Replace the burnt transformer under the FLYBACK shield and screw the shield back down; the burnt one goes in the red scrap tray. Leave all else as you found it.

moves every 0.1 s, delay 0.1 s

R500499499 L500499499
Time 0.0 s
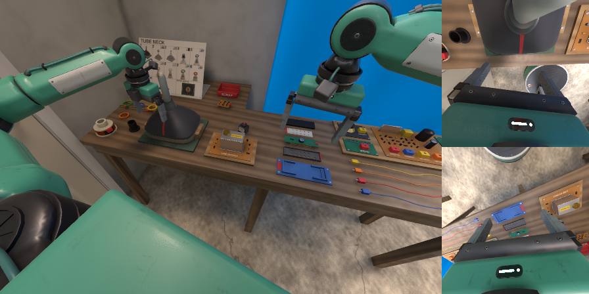C547 R554569328500600500411500545110e627526271 L435594379501600500589499454110e365553319

R501497499 L500497499
R501493498e500495501 L501493499e501494502
R501487498e500488501 L501486498e501487502
R500482498e499482501 L501481498e501481501
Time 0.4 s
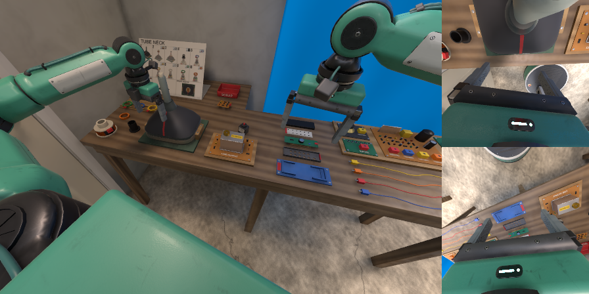C547 R554569328500600499411500545110e627527271 L435594379501600500589499454110e365554319

R500477498e499480501 L500476498e501479502
R500472499e498477501 L500471499e502477502
R500474499e499478501 L500474499e502478502
R501477499e499479501 L501476499e501479502
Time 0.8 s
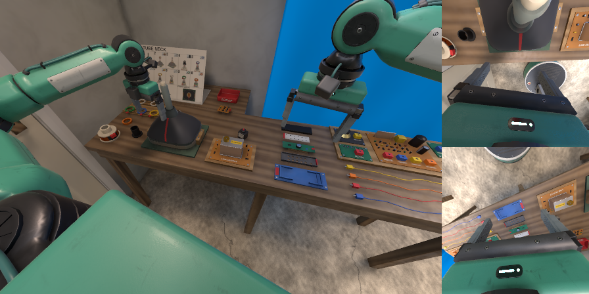C547 R554567328500600500411500545110e627526271 L435592379501600500589499454110e365553319

R501478499e500480501 L501478499e501479502
R501478498e500479501 L501477499e501478502
R500478498e500479501 L500477498e501477501
R500478498e499479501 L500477498e501477501
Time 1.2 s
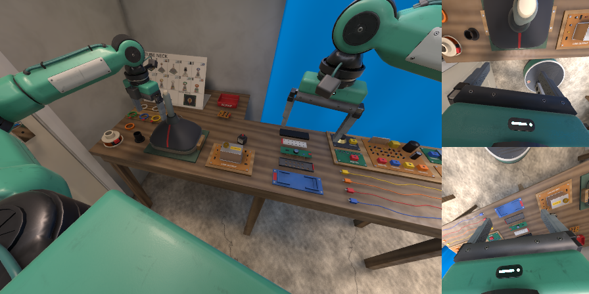C547 R554568328500600500411500545110e627527271 L435593379501600500589499454110e366554319

R500479499e499481501 L500479499e501479501
R501479499e499482501 L500479499e501481502
R501481499e500482501 L501480499e501482502
R500480498e500480501 L501479499e501480502
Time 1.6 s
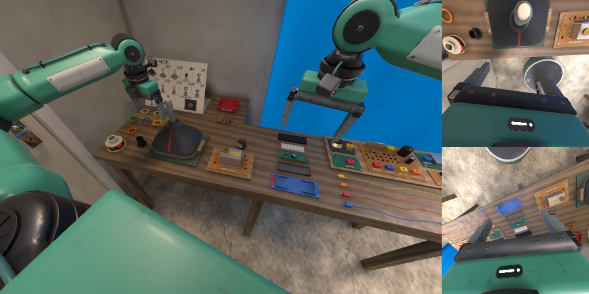C547 R554567328500600500411500545110e627526271 L435592379501600500589499454110e365553319

R500478498e500479501 L500478498e501477501
R500476498e499479501 L500476498e501477501
R501479498e499481501 L500478498e501479502
R501481498e500482501 L501480499e501481502
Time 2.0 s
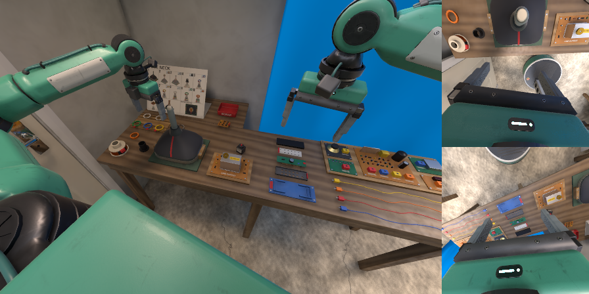C547 R554567328500600500411500545110e627526271 L435592379501600500589499454110e365553319

R501484499e500483502 L501483499e501480501
R500488499e500486502 L501488499e501483501
L500494498
hold
